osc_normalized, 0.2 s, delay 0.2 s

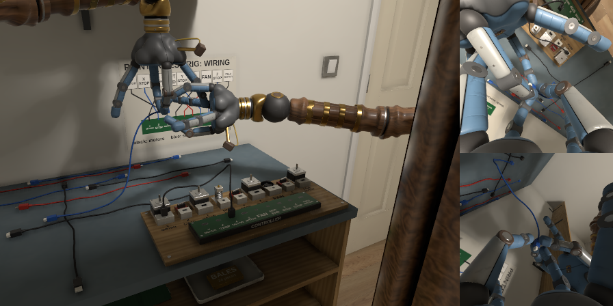R 626 135 237, 33 94 -1, 0 1 100, 23, tips 0 -21 179, 146 0 158, 0 22 179, -144 0 160. L 629 153 249, 0 0 -100, -100 1 0, 6, tips 0 13 178, 117 0 177, 0 -13 178, -116 0 177. Base. Camera -176 386 451, 82 -44 -37, -47 -88 1

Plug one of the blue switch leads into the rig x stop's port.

[-0.004, -0.008, 0.000, 0.000, 0.000, 0.000, 0.87, 0.000, 0.016, 0.000, 0.000, 0.000, 0.000, 0.000, -0.015, 0.000, 0.000, 0.000, 0.000, 0.000, 0.000, 0.000, 0.000, 0.000, 0.000, 1.00, 0.000, 0.000, 0.000, 0.000, 0.000, 0.000, 0.000, 0.000, 0.000, 0.000, 0.000, 0.000, 0.000, 0.000, 0.000]
